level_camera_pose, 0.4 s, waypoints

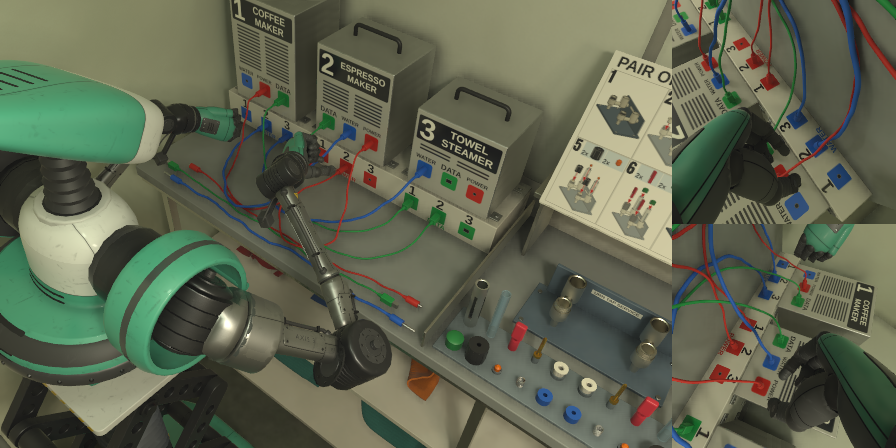R 5 790 966, 74 47 49, -57 4 82, 13, tips 15 27 124, 15 67 125, 6 44 74, -10 40 65, -22 39 59. L -231 863 1202, 12 39 91, -94 -26 24, 13, tips 15 -27 125, 16 -67 125, 7 -43 74, -10 -40 66, -21 -39 60. Base. Camera 983, 3 71 71, 100 -4 0
R501697491574547549443504582013t500500500i500500500m500500500r500500500l500500500 L442716550512539591406474524013t500500500i500500500m500500500r500500500l500500500 B500500500

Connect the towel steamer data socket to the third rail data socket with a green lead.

R516708467583554513484500599013i499501500r500500499 L429715544479545587402487483013t500501500i499499500
